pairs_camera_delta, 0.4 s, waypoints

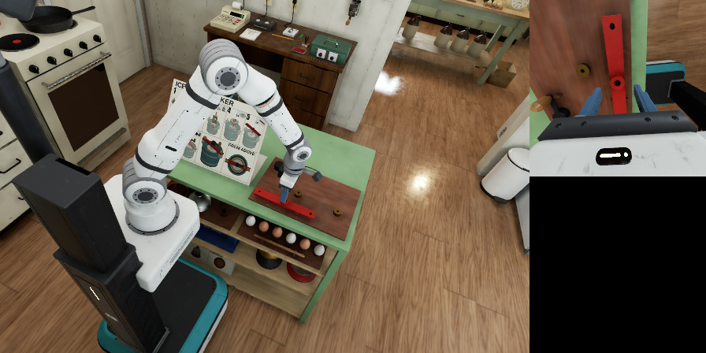R 81 60 1141, -11 67 73, -42 64 -65, 58. Base. Camera 1751, 11 -67 -73

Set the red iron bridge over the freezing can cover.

position x=-6 y=+36 z=+39 rotation rx=+0.0 ry=-0.1 rz=+0.0 grip=-9 | base forward=+0 left=+0 turn_left=+0.0
